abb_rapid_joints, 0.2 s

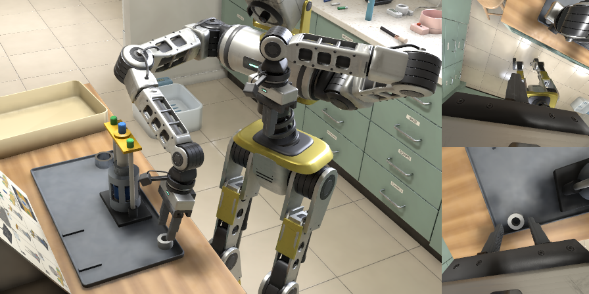R joints 94 4 -118 85 -98 68 112, 466 -1 899, 22 -12 -97, -45 -89 0, 52. L joints 140 48 -108 122 -52 92 -123, 309 169 1187, 0 0 -100, -21 -98 0, 0. Torso joints 463. Camera 1332 833 1909, -66 -52 -54, -64 77 4
T_ROB_R: MoveAbsJ [94.0,4.1,-117.5,85.1,-98.2,68.1,111.5], vmax, fine, tool0;
T_ROB_R: g_MoveTo 52.2;
T_ROB_L: MoveAbsJ [140.1,48.1,-107.7,121.7,-51.8,91.7,-123.0], vmax, fine, tool0;
T_ROB_L: g_MoveTo 0.0;
Set_torso [462.6];

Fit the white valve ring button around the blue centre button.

T_ROB_R: MoveAbsJ [93.3,4.0,-118.2,85.1,-99.3,67.4,112.0], vmax, fine, tool0;
